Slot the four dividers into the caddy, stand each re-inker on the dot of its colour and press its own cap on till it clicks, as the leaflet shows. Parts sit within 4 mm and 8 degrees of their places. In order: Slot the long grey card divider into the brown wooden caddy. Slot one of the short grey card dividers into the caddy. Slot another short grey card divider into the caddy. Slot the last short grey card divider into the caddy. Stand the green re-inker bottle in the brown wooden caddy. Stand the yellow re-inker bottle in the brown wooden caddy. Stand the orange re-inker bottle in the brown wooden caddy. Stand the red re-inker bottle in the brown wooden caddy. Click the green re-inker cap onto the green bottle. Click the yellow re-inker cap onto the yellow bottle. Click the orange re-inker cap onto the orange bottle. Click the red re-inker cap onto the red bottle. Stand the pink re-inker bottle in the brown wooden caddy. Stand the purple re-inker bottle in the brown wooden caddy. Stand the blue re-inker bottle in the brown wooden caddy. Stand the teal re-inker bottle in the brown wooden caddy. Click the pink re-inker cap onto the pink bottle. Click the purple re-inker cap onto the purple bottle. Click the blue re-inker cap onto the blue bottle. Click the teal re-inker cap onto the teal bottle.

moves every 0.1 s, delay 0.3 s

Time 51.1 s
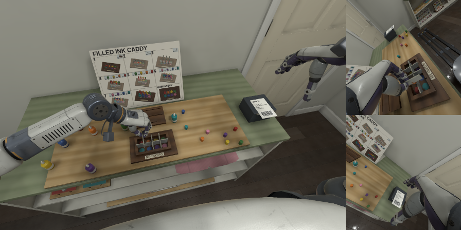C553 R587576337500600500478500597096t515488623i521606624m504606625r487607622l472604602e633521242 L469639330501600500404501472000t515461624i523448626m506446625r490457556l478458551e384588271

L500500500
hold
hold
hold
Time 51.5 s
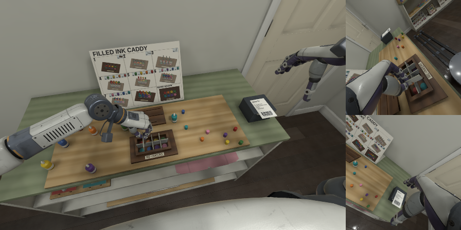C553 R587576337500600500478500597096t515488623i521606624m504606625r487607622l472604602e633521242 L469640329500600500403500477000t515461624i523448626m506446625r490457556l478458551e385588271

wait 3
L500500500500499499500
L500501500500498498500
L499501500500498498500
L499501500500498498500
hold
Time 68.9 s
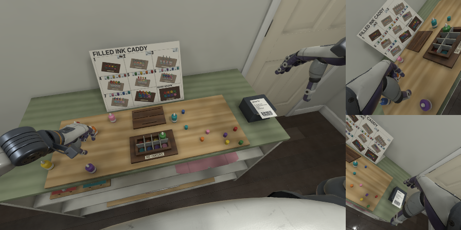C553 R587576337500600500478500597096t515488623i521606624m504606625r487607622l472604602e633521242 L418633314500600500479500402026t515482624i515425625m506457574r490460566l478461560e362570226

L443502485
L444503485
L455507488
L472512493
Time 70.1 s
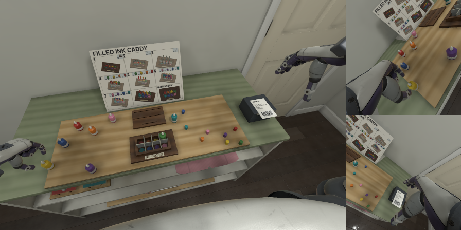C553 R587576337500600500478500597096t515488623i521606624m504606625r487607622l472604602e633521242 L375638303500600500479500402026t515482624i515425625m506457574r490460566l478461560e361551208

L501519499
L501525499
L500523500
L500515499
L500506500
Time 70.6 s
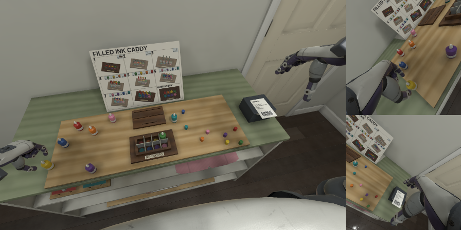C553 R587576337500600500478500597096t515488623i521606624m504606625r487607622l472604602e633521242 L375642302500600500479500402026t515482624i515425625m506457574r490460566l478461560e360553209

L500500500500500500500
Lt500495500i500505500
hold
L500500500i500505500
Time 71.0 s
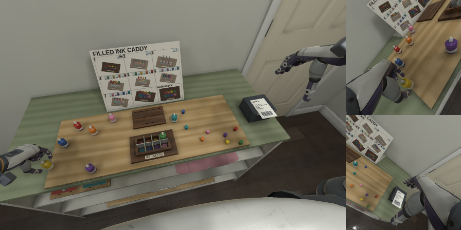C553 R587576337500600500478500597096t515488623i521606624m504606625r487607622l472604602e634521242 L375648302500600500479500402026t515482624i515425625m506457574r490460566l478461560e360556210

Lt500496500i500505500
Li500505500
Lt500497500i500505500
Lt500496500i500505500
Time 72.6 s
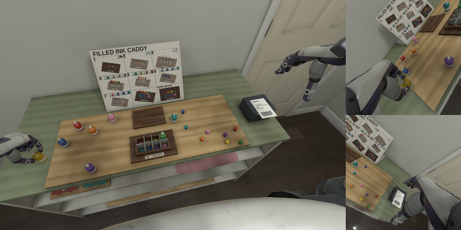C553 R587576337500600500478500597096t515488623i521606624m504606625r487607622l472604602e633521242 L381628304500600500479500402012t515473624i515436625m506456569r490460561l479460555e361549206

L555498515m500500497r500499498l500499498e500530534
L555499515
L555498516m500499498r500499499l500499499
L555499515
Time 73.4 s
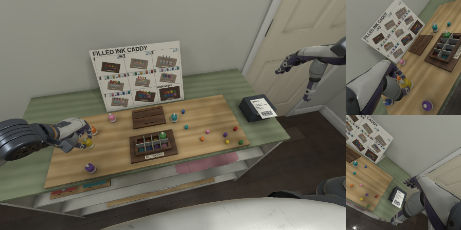C553 R587575337500600500478500597096t515488623i521606624m504606625r487607622l472604602e633521242 L425625316500600500479500402012t515473624i515436625m507456564r490458557l478459551e362572231

L555498515e534524552
L555498515e538522550
L555499514
L554500514
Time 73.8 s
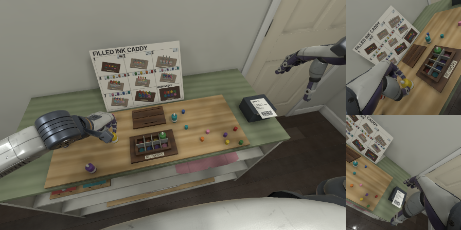C553 R587575337500600500478500597096t515488623i521606624m504606625r487607622l472604602e634521242 L446625322500600500479500402013t515473624i515436625m507455563r490458556l478458551e372585252

L550507513
L545514512
L528521507
L512521503e509508501
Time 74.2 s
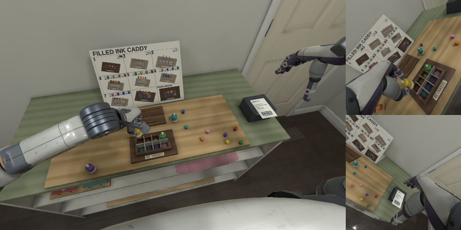C553 R587575337500600500478500597096t515488623i521606624m504606625r487607622l472604602e633521242 L468624328500600500479500402013t515473624i515436625m507455563r490458556l478458551e388593271

L501515500
L499507500
hold
hold
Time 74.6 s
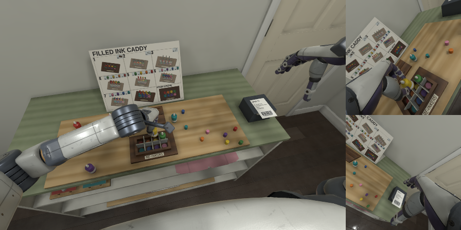C553 R587576337500600500478500597096t515488623i521606624m504606625r487607622l472604602e633521241 L481631331500600500479500402013t515473624i515436625m507455563r490458556l478458551e399598277

hold
L500500500
hold
hold
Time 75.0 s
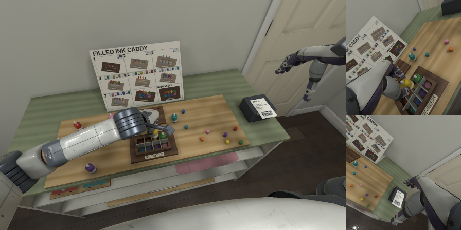C553 R587575337500600500478500597096t515488623i521606624m504606625r487607622l472604602e633521242 L481633331500600500479500402013t515473624i515436625m507455563r490458556l478458551e399599277

hold
L500505500
L501510500
L500512500
L500511500
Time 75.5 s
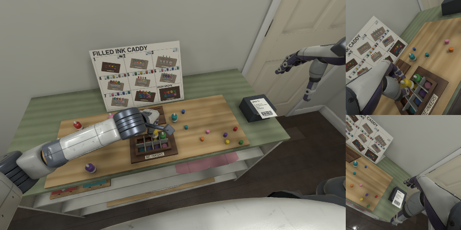C553 R587575337500600500478500597096t515488623i521606624m504606625r487607622l472604602e633521242 L481633332500600500479500402013t515473624i515436625m507455563r490458556l478458551e399599277

L500513501
L500516500
L501517500
L500516500
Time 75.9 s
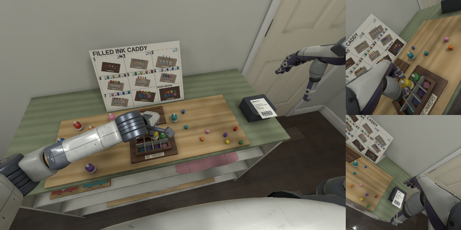C553 R587575337500600500478500597096t515488623i521606624m504606625r487607622l472604602e633521242 L481637332500600500479500402013t515473624i515436625m507455563r490458556l478458551e399601275

L500510500
hold
hold
hold
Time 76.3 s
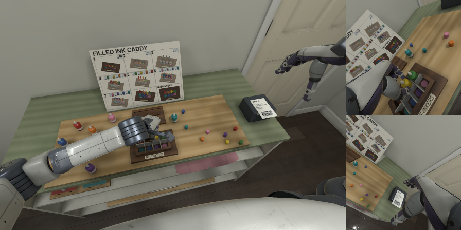C553 R587575337500600500478500597096t515488623i521606624m504606625r487607622l472604602e633521242 L481644332500600500479500402013t515473624i515436625m507455563r490458556l478458551e400603273

Lt501492498i501509497
Lt500498500i500503500
Lt500501500i500499500
Lt500503500i500496500
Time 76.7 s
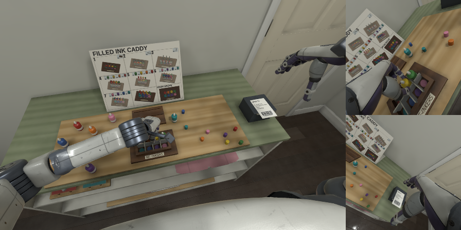C553 R587575337500600500478500597096t515488623i521606624m504606625r487607622l472604602e633521242 L481645332500600500479500402013t515473624i515436625m507455563r490458556l478458551e400603273

Lt500503500
hold
Lt500501500i500497500m500501504r500502502l500501501
Lm500501506r500502506l501502505
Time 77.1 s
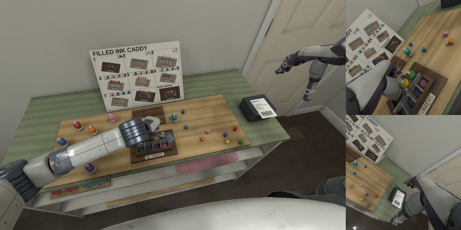C553 R587575337500600500478500597096t515488623i521606624m504606625r487607622l472604602e633521242 L481645332500600500479500402017t515476624i515433625m507455563r490458556l478458551e400603273

Ll500502504
Lm500500506l501502504
Lm500500505r500500502l501501504
Lm500501504r500500502l501500504
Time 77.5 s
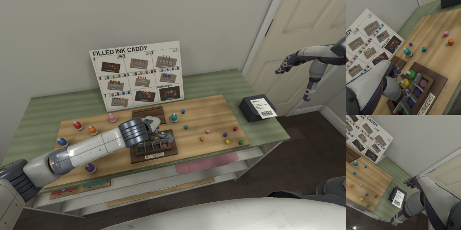C553 R587575337500600500478500597096t515488623i521606624m504606625r487607622l472604602e633521242 L481645332500600500479500402019t515477624i515430625m507456567r490460560l478460554e400603273

L500498500m500501503r500500502
L500489500r500500502l500500502
L498479501t500505500i500496500r500500502
L491469502r500500502e490485507
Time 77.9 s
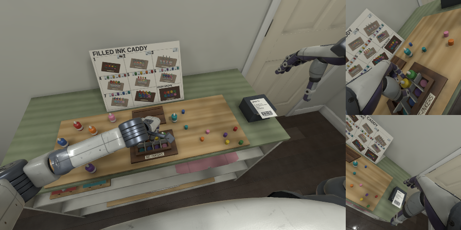C553 R587575337500600500478500597096t515488623i521606624m504606625r487607622l472604602e633521242 L481645332500600500479500402019t515477624i515429625m507456573r490460563l479461558e400603273

L480468503e482480503
L465478505
L452491507i500499500
L445500509
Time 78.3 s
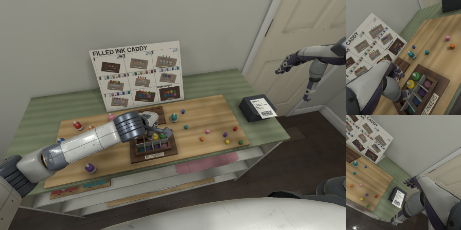C553 R587575337500600500478500597096t515488623i521606624m504606625r487607622l472604602e633521242 L479636332500600500479500402025t515481624i515426625m507457574r490460566l479461560e398600275

L445501509
L446502509
L446502509e472480473
L446502509
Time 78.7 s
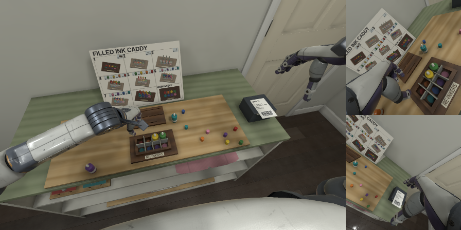C553 R587575337500600500478500597096t515488623i521606624m504606625r487607622l472604602e634521242 L460632335500600500479500402026t515482624i515425625m507457574r490460566l479461560e386593268

L445502509
L445502508
L446502508
L447503509
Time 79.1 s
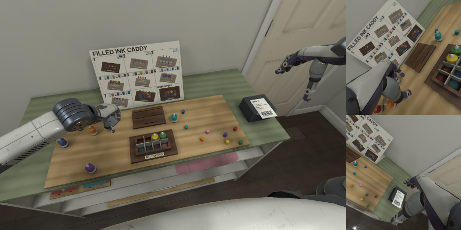C553 R587575337500600500478500597096t515488623i521606624m504606625r487607622l472604602e633521241 L438633338500600500479500402026t515482624i515425625m507457574r490460566l479461560e375586257

L450505508
L465509506
L480511503
L492509501
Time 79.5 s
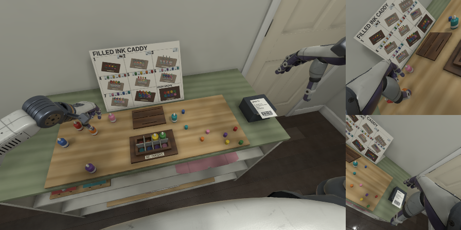C553 R587575337500600500478500597096t515488623i521606624m504606625r487607622l472604602e633521242 L416634342500600500479500402026t515482624i515425625m507457574r490460566l479461560e368580248

L496505500
hold
L499501500
hold
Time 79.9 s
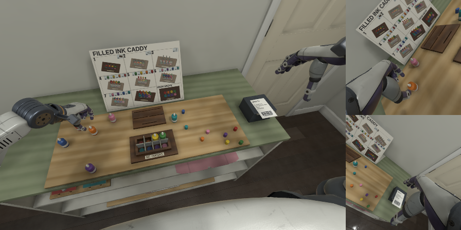C553 R587575337500600500478500597096t515488623i521606624m504606625r487607622l472604602e633521242 L409637343500600500479500402026t515482624i515425625m507457574r490460566l479461560e367579245

hold
L500502500
L500510499
L500519499
L500524499
L500523500e503505502
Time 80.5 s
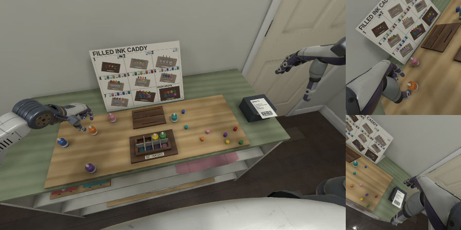C553 R587575337500600500478500597096t515488623i521606624m504606625r487607622l472604602e633521242 L408638343500600500479500402026t515482624i515425625m507457574r490460566l479461560e367579245

L500515499
hold
L500501500
Lt500496500i500505500
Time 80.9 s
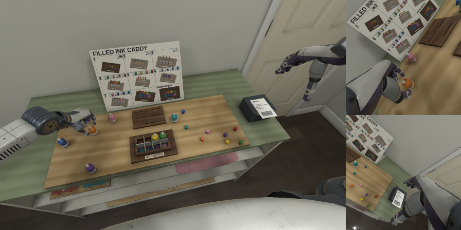C553 R587576337500600500478500597096t515488623i521606624m504606625r487607622l472604602e634521242 L408648342500600500479500402026t515482624i515425625m507457574r490460566l479461560e368582245

hold
Lt500496500i500505500
Lt500497500i500505500
Lt500497500i500505500
Lt500497500i500505500
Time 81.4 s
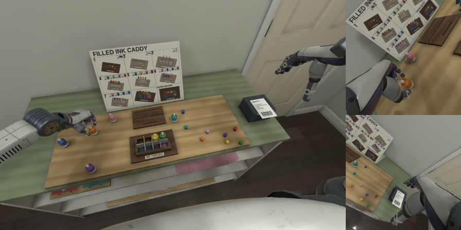C553 R587576337500600500478500597096t515488623i521606624m504606625r487607622l472604602e633521242 L408648342500600500479500402022t515479624i515428625m507457574r490460566l479461560e368582246

Lt500497500i500505500
Lt500497500i500505500
L500498500t500501500i500501500
L500489500t500496499i501505498m500500499r500500499l500500499
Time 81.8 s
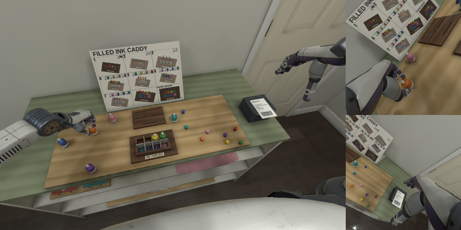C553 R587576337500600500478500597096t515488623i521606624m504606625r487607622l472604602e633521242 L408648342500600500479500402016t515476624i515433625m507457574r490460566l479461560e368582246

L500477500t500490498i501510497m500500497r500500497l501500497
L500463500t501486497i502512496
L504455499m500500497r500500497
L518457497t501487497i502512497m500500497r500500497l501500497
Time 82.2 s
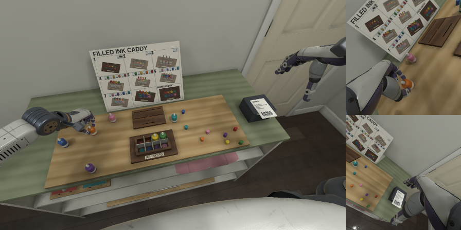C553 R587576337500600500478500597096t515488623i521606624m504606625r487607622l472604602e634521242 L408645342500600500479500402014t515475624i516436625m507457574r490460565l478461559e368582245

L535468493m500500497
L548482491m500500497r500500497
L554492490m500500497r500499497l500500498
L556498489e513513523
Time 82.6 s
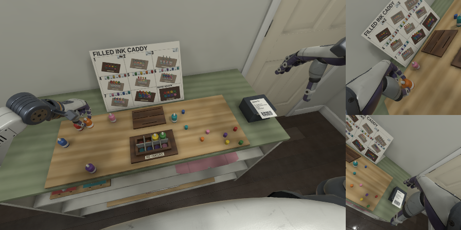C553 R587576337500600500478500597096t515488623i521606624m504606625r487607622l472604602e634521242 L413629342500600500479500402013t515474624i516437625m507457570r490460562l479461556e366577245

L557498488m500500497r500499497l500499498e516514526
L557498488e520515529
L557498489e524516531
L557498489t502487497m500499498r500499499l500499499
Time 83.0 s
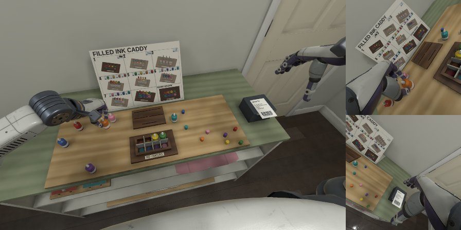C553 R587576337500600500478500597096t515488623i521606624m504606625r487607622l472604602e633521242 L434626337500600500479500402013t515474624i516437625m507457566r490459558l479461553e370580252

L556499489
L553505489
L546513491m500499499r499499499l500499499
L531520493
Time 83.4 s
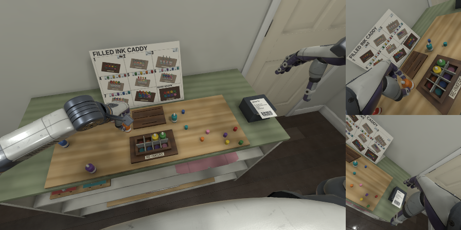C553 R587576337500600500478500597096t515488623i521606624m504606625r487607622l472604602e633521242 L457625333500600500479500402013t515474624i516437625m507456564r490459557l479459552e379586264

L514522497
L502516499e501505498
L499508500
L499502501
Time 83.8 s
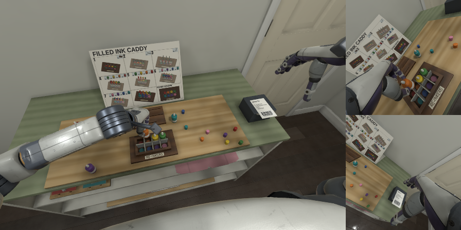C553 R587576337500600500478500597096t515488623i521606624m504606625r487607622l472604602e633521242 L473630330500600500479500402013t516474624i516437625m507455562r490458556l478458551e391594273

hold
hold
hold
hold
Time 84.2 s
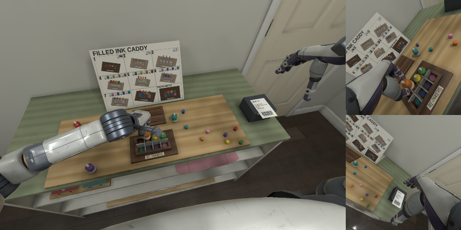C553 R587575337500600500478500597096t515488623i521606624m504606625r487607622l472604602e634521242 L473633330500600500479500402013t516474624i516437625m507455562r490458556l478458551e391595273

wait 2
L500504500
L500509501
L500512501
L500511500
L500513500
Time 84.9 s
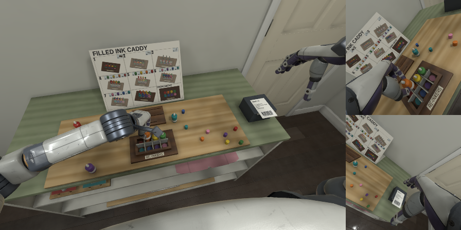C553 R587575337500600500478500597096t515488623i521606624m504606625r487607622l472604602e633521242 L473634330500600500479500402013t516474624i516437625m507455562r490458556l478458551e391596272

L500516500
L500517500
L500515500
L500509500
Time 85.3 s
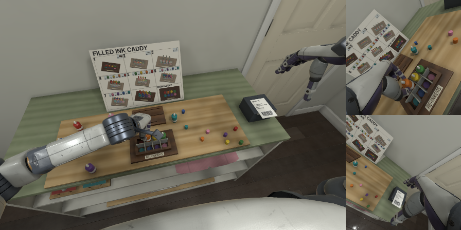C553 R587575337500600500478500597096t515488623i521606624m504606625r487607622l472604602e633521242 L473638330500600500479500402013t516474624i516437625m507455562r490458556l478458551e392598271

L500504500
hold
hold
hold
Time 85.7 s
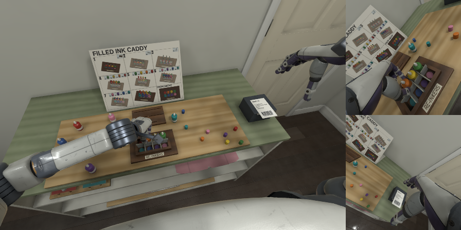C553 R587575337500600500478500597096t515488623i521606624m504606625r487607622l472604602e633521242 L473644330500600500479500402013t516474624i516437625m507455562r490458556l478458551e392600269

Lt501493499i501506499
Lt500501500i500501500
Lt500502500i500498500
Lt500504500i500496500
Lt500503500
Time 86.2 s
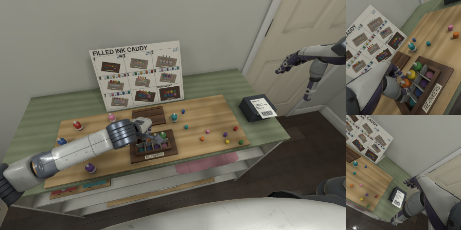C553 R587575337500600500478500597096t515488623i521606624m504606625r487607622l472604602e633521242 L473644330500600500479500402014t516474624i516436626m507455562r490458556l478458551e392600269

Li500496500m500500501
Lt500499500i500497500m500501505r500502503l500501501
Lt500499500m500501506r500502506l501502505
Lm499500506r500501505l500502504
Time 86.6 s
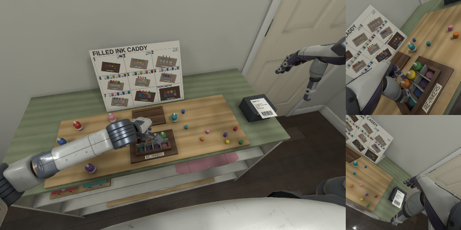C553 R587575337500600500478500597096t515488623i521606624m504606625r487607622l472604602e633521242 L473644330500600500479500402020t515478624i516432626m507455562r490458556l478458551e392600269

Lm499500506r500500503l501502504
Lm499501505r500500502l501501505
Lm500500502l501500504
L500495500m500500502r500500502
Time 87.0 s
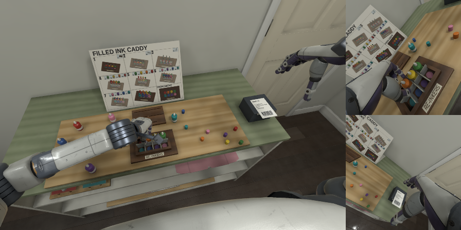C553 R587575337500600500478500597096t515488623i521606624m504606625r487607622l472604602e633521242 L473644330500600500479500402020t516477624i516430626m506456569r490459561l478460555e392600269

L500485500m500500502r500500502
L495474501t499504500i499495499r500500502e494487506
L486466503r500500502e487480504
L473471506e479478496
